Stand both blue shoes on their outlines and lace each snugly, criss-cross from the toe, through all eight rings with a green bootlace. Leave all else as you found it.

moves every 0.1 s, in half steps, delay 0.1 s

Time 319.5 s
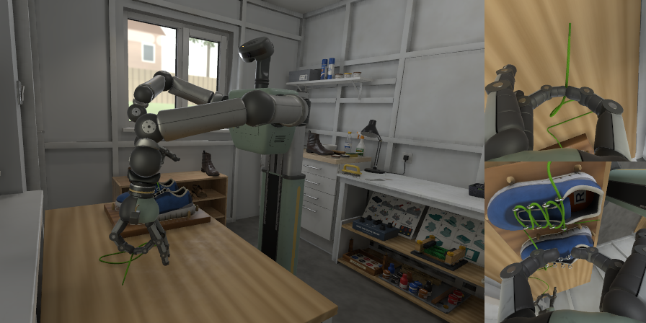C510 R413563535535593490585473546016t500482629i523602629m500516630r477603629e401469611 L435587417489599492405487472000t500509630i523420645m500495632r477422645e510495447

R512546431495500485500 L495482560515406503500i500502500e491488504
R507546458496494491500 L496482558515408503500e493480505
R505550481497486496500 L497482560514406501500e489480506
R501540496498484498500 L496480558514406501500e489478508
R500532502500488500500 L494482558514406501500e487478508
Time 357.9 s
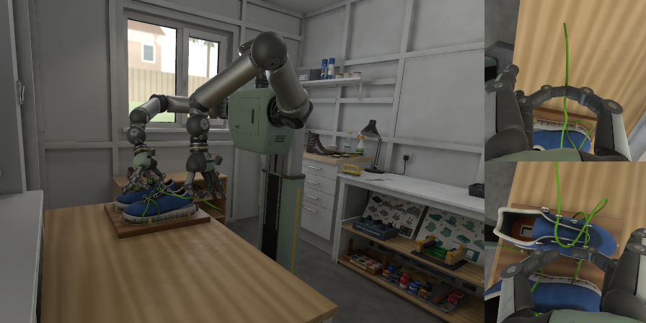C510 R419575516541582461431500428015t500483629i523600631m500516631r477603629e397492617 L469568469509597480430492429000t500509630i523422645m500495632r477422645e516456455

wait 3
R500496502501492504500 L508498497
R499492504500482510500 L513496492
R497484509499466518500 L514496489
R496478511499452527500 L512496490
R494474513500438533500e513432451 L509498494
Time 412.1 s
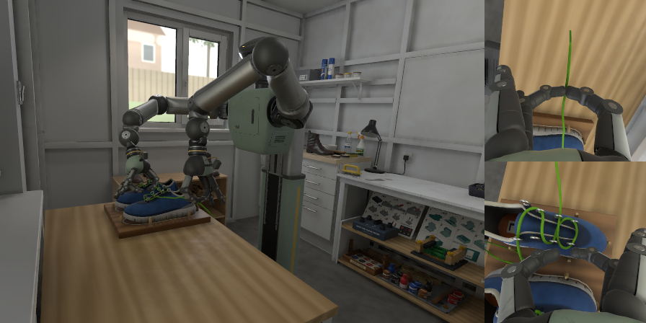C510 R413578512541583463432500426015t500483629i523600631m500515630r477603629e397494611 L467570464505597476431486429000t500509630i523412641m500494632r477422645e518460452

R497482507499466516500e505458469 L516496487
R496474509499450527500 L516496487
R494468513498434533500
R494464513497424537500
R493464516497422539500 L497496505500492502500
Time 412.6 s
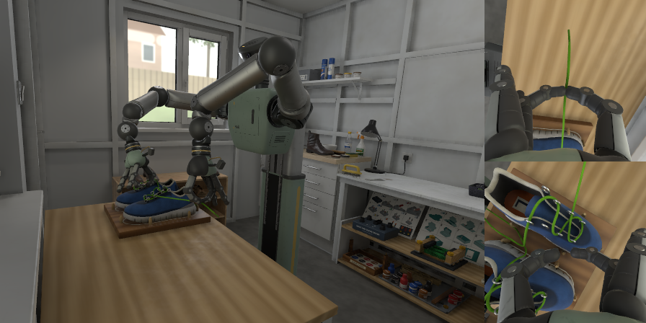C510 R412573515535591478472488405015t500483629i523600631m500515630r477603629e401479601 L470569461505597476431486429000t500509630i523412641m500494632r477422645e521460450

R495464517497418539500e531424458 L490492510503482504500
R499468518492416536500e530428472 L480486516505464505500
R501474518487414529500e523442492 L470480524510448508500
R505482517483414519500e514460508 L459474532512432512500
R511488516480414514500e507472517 L451470535515420514500t500493495m500511493
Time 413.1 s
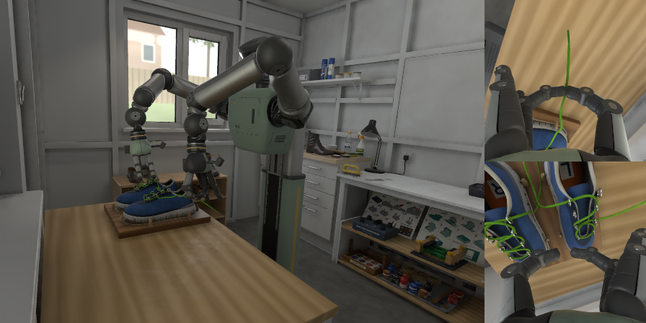C510 R410565519516598490552483416015t500483629i523600631m500515630r477603629e407462598 L465566465507598483457488410000t500509630i523412641m500494632r477422645e519460451

R515492518479412506500 L450470538515412514500t500492495m500512492
R519496515478414500500e490506524 L453472535514412512500t500491494m500514491e486510502
R523500512477412494500e487516521 L455476534514410510500m500515490e486512501
R523504512478414490500e490522510 L457480532512410508500t500490493m500516489e487516498
R523506512480414489500e491522497 L461482531511408506500e486518499
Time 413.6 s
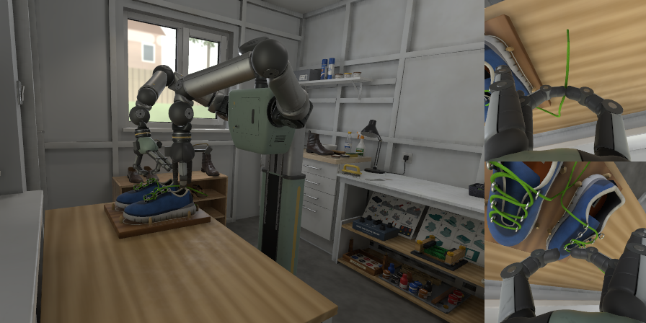C510 R415564523526595485595472486015t500483629i523600631m500515630r477603629e405462604 L452559475503600501539500408000t500509630i523412641m500494632r477422645e516463451

R524508510480420489500 L468486528513410502500e487504504
R522512508482428489500e498520478 L470490526512408498500e485504507
R518518509484436491500e501522469 L474494525511408496500e486516501
R513528506489450494500e501526463 L476498523511412494500e487526496
R509536503493460497500e501530459 L478502522513414494500e489528494
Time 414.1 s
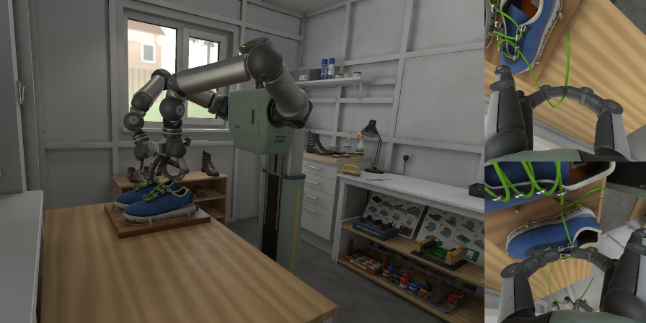C510 R420568525543590493579466552015t500483629i523600631m500515630r477603629e405467599 L442556482498599513595506468000t500509630i523412641m500494632r477422645e513466452

R505538503498474498500e501530463 L478508524511418494500e489530494
R502530502500484500500e503520471 L478512526509424496500e487530496
R502516502 L477520531508436497500
R502504502 L479526532504450499500
L485526529502466500500
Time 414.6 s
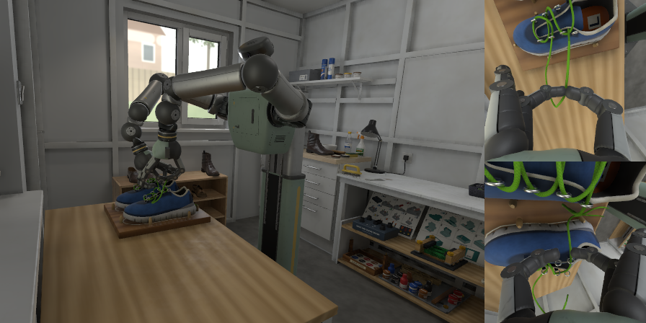C510 R421575526545589500567466566015t500483629i523600631m500515630r477603629e405471593 L436560489492598519593500536000t500509630i523412641m500494632r477422645e509474451

L489518520500480500500
L496510511500490500500t500493495m500512492r500501501
L499502504500496502500t500495497m500509495
L502498502i500499500
hold
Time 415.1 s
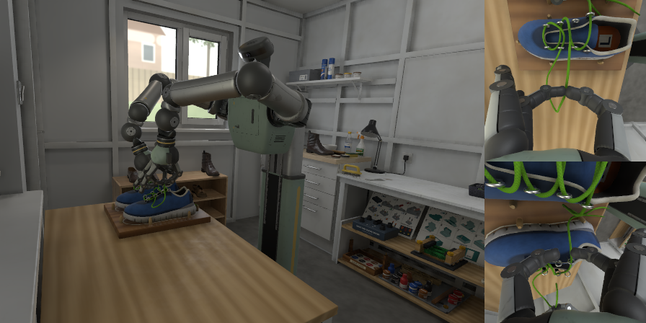C510 R421575526545590500568466565015t500483629i523600631m500515630r477603629e405471593 L433564492490598518587500549000t500509630i523412641m500494632r477423645e508477451

hold
Li500501500r500499500
Li500503502
L503504508496504499500i500504502
L504508513491508496500i500504502
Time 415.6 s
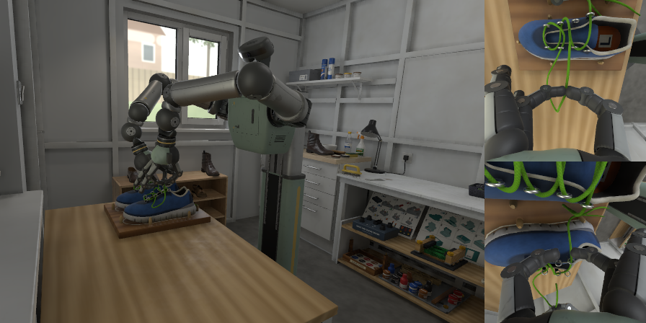C510 R421575526545590500568466565015t500483629i523600631m500515630r477603629e405471593 L434564492490598517588501548000t500509630i523414642m500494632r477422645e507476451

L501512518493508495500i500502501r500500499
L499514516495506497500i500503501
L500510510i500503501
R502498502
Li500503501
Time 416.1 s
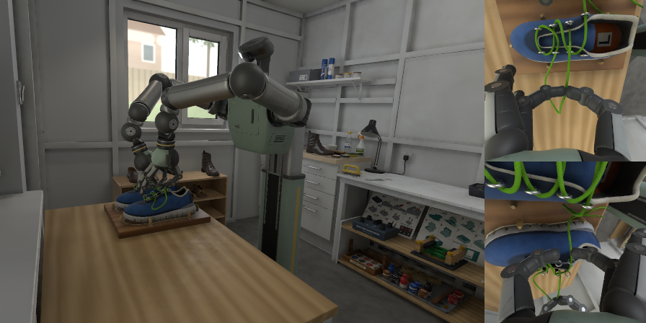C510 R421575526545590500568466565015t500483629i523600631m500515630r477603629e405471593 L433567495493599514590500544000t500509630i523420644m500494632r477422645e503477454

Li500503501
hold
Lr500500501
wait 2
Lr500501500
L502500502
L503506504
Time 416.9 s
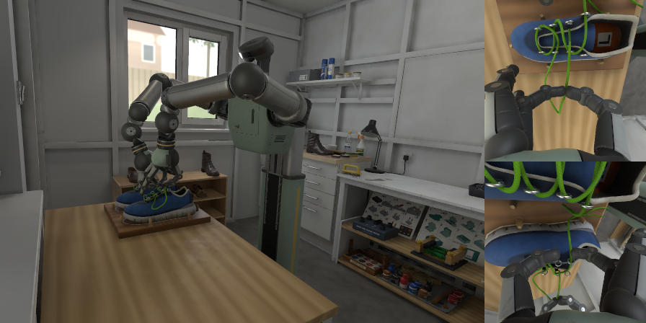C510 R421575526545590500568466565015t500483629i523600631m500515630r477603629e405471593 L433567495493599514590500544000t500509630i523422645m500494632r477423645e503477454

L501510508
L498508511
L496506511
L492504514
L491504516502500502500
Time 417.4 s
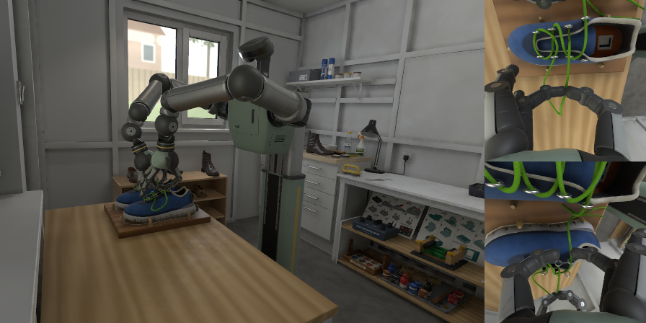C510 R421575526545590500568466565015t500483629i523600631m500515630r477603629e405471593 L432569498493599514590500544000t500509630i523422645m500494632r477422645e500478455

L491508518507502503500
L489514518513504506500
L487518519520506509500e510526488
L490518514524508510500
L492516512522508510500
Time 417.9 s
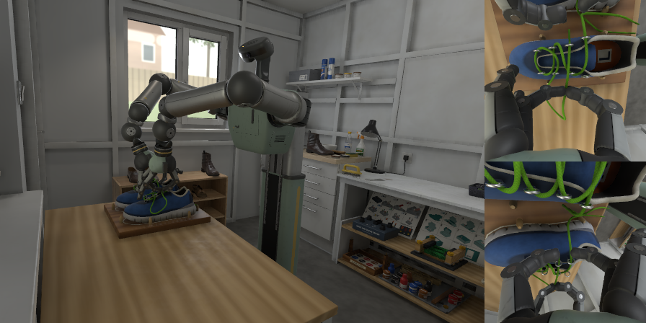C510 R421575526545590500568466565015t500483629i523600631m500515630r477603629e405471593 L429574502489595528592499539000t500509630i523422645m500494632r477422645e502484453

L495510507516504507500
L499504504
hold
hold
hold
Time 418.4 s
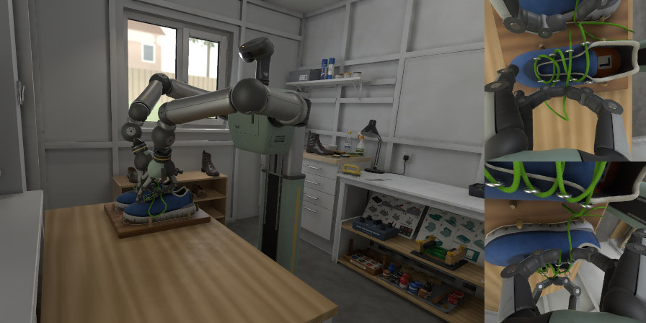C510 R421575526545590500568466565015t500483629i523600631m500515630r477603629e405471594 L428575503486593534593500538000t500509630i523422645m500494632r477422645e504487451

hold
R502500498496506503500
R503502493495512507500
R506502491494520509500
R508502486492524512500t500501500i500502498m500499500
R506506489492518510500t500502499m500497499r500499501
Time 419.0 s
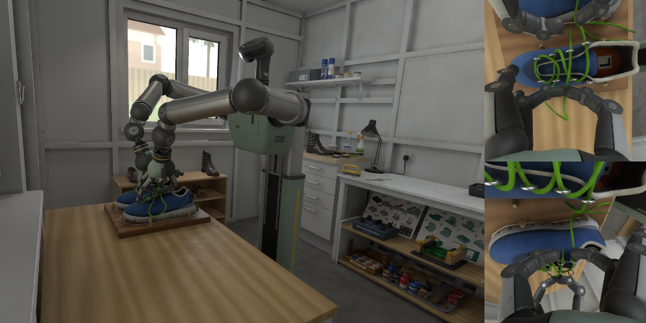C510 R422576523539592492576473559015t500483629i523600631m500515630r477603629e403472599 L428575503486593534593500538000t500509630i523422645m500494632r477422645e504487451

R507508493495510505500t500501500m500499500r500499500
Rt500501499m500498499r500499501
Rt500500501i500504496m500500501r500501499
Rr500501499
Rt500503501i500503497m500497501
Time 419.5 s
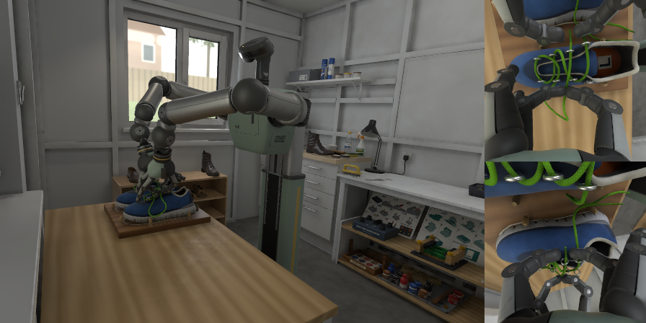C510 R422577522536592487581477554012t500484629i523600632m500514631r477602629e402473600 L428575503486593534593500538000t500509630i523422645m500494632r477422645e504487451

Rt500505500m500495500
Rm500495500
Rt500505500m500495500
Rt500504500m500495500
Rt500504500m500495500
Rt500504500m500495500
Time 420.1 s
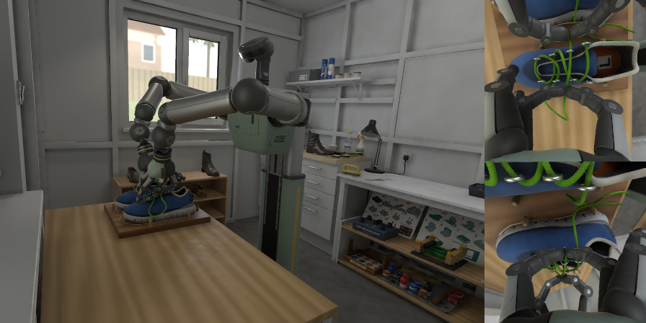C510 R422577522536592487581477554000t500490629i523599632m500507631r477602629e402473600 L428575503486593534593500538000t500509630i523422645m500494632r477422645e504487451

Rt500504499m500494499
Rt500505499m500494499
Rt500501499m500497498
Rt500505496i500502498m500491494r500498502
Rt500509494i500499501m500486490r500496504
Rt500511493i500496503m500483488r500494505
Rt500511493i500494505r500494505
Ri500494505r500494505
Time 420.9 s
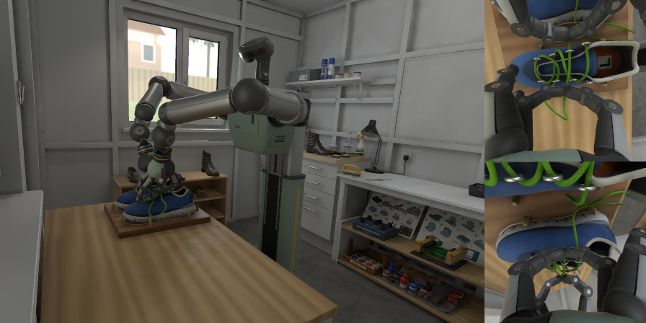C510 R422577522536592487581477554000t500492630i523595635m500506632r477597633e402473600 L428575503486593534593500538000t500509630i523422645m500494632r477422645e504487451

Ri500493505r500494505
Ri500496503r500493505 L502500502502502502500t500495497i500499500m500507496r500499500
Rr500493505 L502502502509502504500t500496498i500496498m500506497r500496498
Rr500496503 L502506502516502507500i500493497m500505497r500493497
Ri500500499r500496503 L502508502524502512500i500491496r500491495
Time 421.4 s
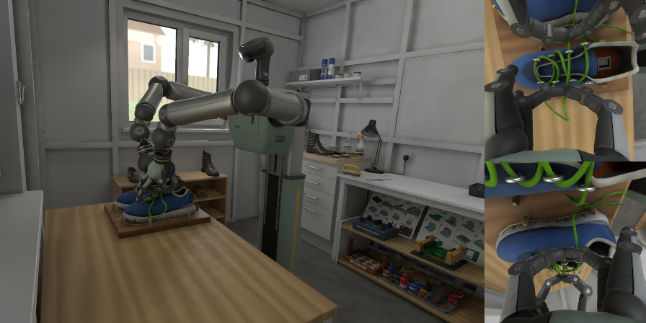C510 R422577522536592487581477554000t500492630i523589640m500506632r477589640e402473600 L427576504484590540593500536000t500509630i523419644m500494632r477419644e507490449

Rr500498501 L502510502526502511500i500492496r500492496
Rr500499500 L502508500522502510500i500494497r500494496
Ri500495503r500501499 L502504502514502508500t500497498i500497498r500496498
R500500502i500493504r500499501 L502500502i500497498r500497498
Rr500496502 Li500497498m500505497r500497498
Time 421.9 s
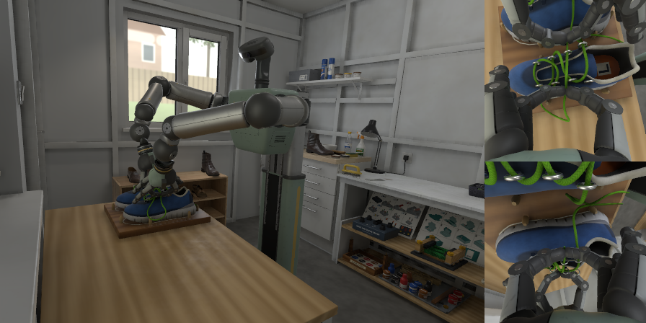C510 R422577522536592487581477554000t500492630i523585642m500506632r477588640e402473600 L428577504478581554594502535000t500509630i523410639m500494632r477410639e514496445

Ri500495502r500496502 L500498502i500496497r500497498
Ri500497501r500500499 Lm500504497r500496498
R501496504503502504500i500497501r500498501 Li500497498r500496498
R500492510506504509500i500497501r500497502 Li500497498r500498498
R497484519511504514500i500498501r500495503 Lm500504498r500497497
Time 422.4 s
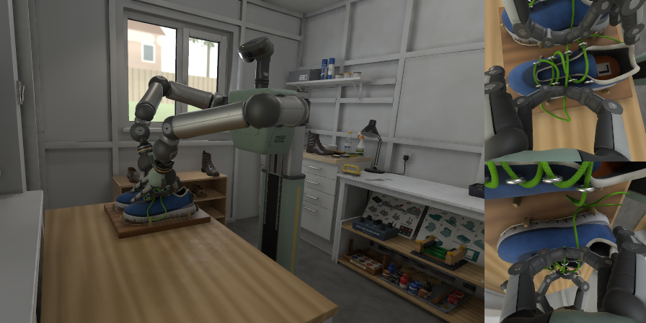C510 R422577523533594488582478553000t500492630i523579644m500506632r477583643e402472600 L427577504478581554594502535000t500509630i523405636m500493632r477405635e514496445

R493476528516506521500r500497501 Li500499499r500496497
R489470539519506527500r500499500 Li500499499
R483462550518506523500
R483460550513504516500r500498501e514456512 Li500499499
R483466544e508468521
